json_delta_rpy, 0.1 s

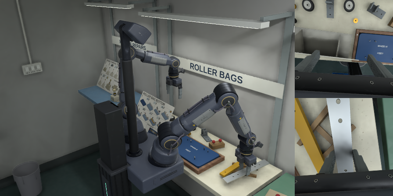R 421 -396 51, 9 4 -99, -18 -98 -6, 39. L 433 204 315, 0 0 -100, 0 -100 0, 110. Base. Camera -690 -1156 1030, 51 77 -38, 82 -57 -6

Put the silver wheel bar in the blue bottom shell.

{"right": {"position": {"x": -0.3, "y": 23.5, "z": 4.9}, "rotation": {"roll": -0.6, "pitch": 0.1, "yaw": 7.1}, "grip": 0.25}}
